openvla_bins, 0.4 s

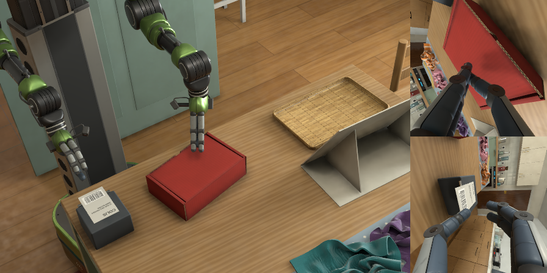R -354 100 1634, 53 73 -43, 8 -55 -83, 28, tips 0 -23 146, 12 22 147, -12 22 146. L -19 19 1715, -1 100 6, 16 -6 98, 0, tips 0 -18 141, 12 -21 158, -12 -22 158. Base. Camera 1293, -7 -73 -68

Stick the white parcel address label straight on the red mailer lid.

128 128 128 128 128 128 58 128 128 128 128 128 128 128 128 128 174 135 113 132 165 158 0 128 128 128 128 128 128 128 128 128 128 128 128
